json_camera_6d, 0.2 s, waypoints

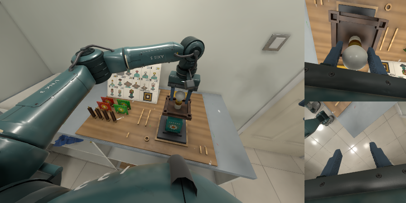R 425 24 273, -1 73 68, 64 -52 56, 63. L 121 -10 457, 0 73 68, -95 -22 24, 54. Base. Head 12 43. Camera 568, 0 -73 -68
{"right": {"position": [0.425, 0.024, 0.273], "rotation": [-0.767, -0.443, 0.464, 0.642, -0.522, 0.562], "gripper": 0.063}, "left": {"position": [0.121, -0.010, 0.457], "rotation": [-0.324, 0.643, -0.694, -0.946, -0.218, 0.240], "gripper": 0.054}, "base": [0.000, 0.000, 0.000], "head": [0.209, 0.749]}

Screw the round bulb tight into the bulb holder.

{"right": {"position": [0.425, 0.024, 0.273], "rotation": [-0.767, -0.445, 0.462, 0.642, -0.522, 0.562], "gripper": 0.063}, "left": {"position": [0.122, -0.010, 0.457], "rotation": [0.547, 0.570, -0.613, -0.837, 0.376, -0.397], "gripper": 0.054}, "base": [-0.001, 0.000, 0.001], "head": [0.208, 0.749]}
